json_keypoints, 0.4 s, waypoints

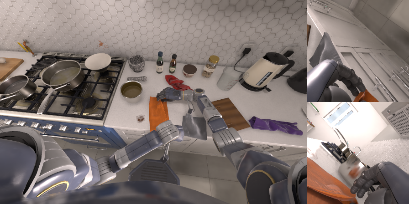R 530 4 461, 13 68 -73, -10 74 67, 14, tips 15 32 124, 23 61 125, 6 62 125, -10 40 66, -22 39 59. L 306 -62 456, 37 35 -86, -2 93 37, 14, tips 15 -32 125, 23 -61 126, 6 -61 125, -10 -40 66, -21 -39 59. Base. Head 6 57. Camera 103 6 1095, 54 5 -84, 10 -100 0
{"right": {"points": [514.3, -77.5, 548.0, 531.3, -9.0, 449.4, 528.0, 16.4, 472.5], "thumb": [14.8, 32.1, 124.1], "index": [23.4, 61.3, 125.2], "middle": [6.2, 61.9, 125.1], "ring": [-10.1, 40.2, 65.7], "little": [-21.6, 39.4, 59.2]}, "left": {"points": [261.8, -103.9, 559.2, 305.7, -46.0, 462.2, 306.2, -77.7, 449.5], "thumb": [14.8, -32.3, 124.5], "index": [23.5, -61.2, 125.6], "middle": [6.1, -61.4, 125.2], "ring": [-9.9, -40.2, 66.1], "little": [-21.4, -38.8, 59.3]}, "base": [0.0, 0.0, 0.000], "head": [0.098, 0.999]}

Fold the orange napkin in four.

{"right": {"points": [514.8, -82.1, 548.2, 532.1, -16.1, 447.5, 528.1, 14.2, 475.0], "thumb": [14.8, 28.5, 124.1], "index": [23.4, 64.2, 125.2], "middle": [6.2, 64.9, 125.1], "ring": [-10.2, 40.2, 65.8], "little": [-21.0, 39.5, 58.3]}, "left": {"points": [262.0, -106.6, 559.5, 305.8, -44.6, 464.1, 306.5, -84.5, 448.2], "thumb": [14.8, -28.4, 124.5], "index": [23.5, -65.2, 125.6], "middle": [6.2, -66.3, 125.1], "ring": [-9.9, -40.2, 66.3], "little": [-21.1, -38.8, 59.3]}}
